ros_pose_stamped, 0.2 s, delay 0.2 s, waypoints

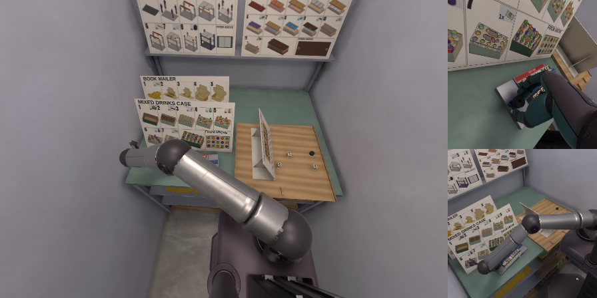R 410 482 45, 2 -3 -100, 59 -81 3, 33, tips 16 23 124, 24 70 125, 7 71 125, -10 41 62, -22 39 55. Base. Head 3 57. Camera 12 161 842, 54 2 -84, 5 -100 0
pose: {position: {x: 0.4100, y: 0.4815, z: 0.0451}, orientation: {x: 0.951, y: 0.310, z: 0.005, w: 0.016}}
gripper: {position: 0.0328}
thumb: {thumb_x: 0.0157, thumb_y: 0.0227, thumb_z: 0.1241}
index: {index_x: 0.0236, index_y: 0.0705, index_z: 0.1251}
middle: {middle_x: 0.0068, middle_y: 0.0706, middle_z: 0.1253}
ring: {ring_x: -0.0099, ring_y: 0.0409, ring_z: 0.0618}
little: {little_x: -0.0219, little_y: 0.0393, little_z: 0.0555}
base: {forward: 0.0000, left: 0.0000, turn_left: 0.000}
head: {pan: 0.048, tilt: 1.001}

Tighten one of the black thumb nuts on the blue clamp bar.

pose: {position: {x: 0.4100, y: 0.4815, z: 0.0451}, orientation: {x: 0.755, y: 0.655, z: 0.014, w: 0.015}}
gripper: {position: 0.0329}
thumb: {thumb_x: 0.0167, thumb_y: 0.0228, thumb_z: 0.1235}
index: {index_x: 0.0233, index_y: 0.0700, index_z: 0.1250}
middle: {middle_x: 0.0067, middle_y: 0.0704, middle_z: 0.1253}
ring: {ring_x: -0.0099, ring_y: 0.0407, ring_z: 0.0655}
little: {little_x: -0.0213, little_y: 0.0391, little_z: 0.0589}
base: {forward: -0.0004, left: 0.0002, turn_left: 0.000}
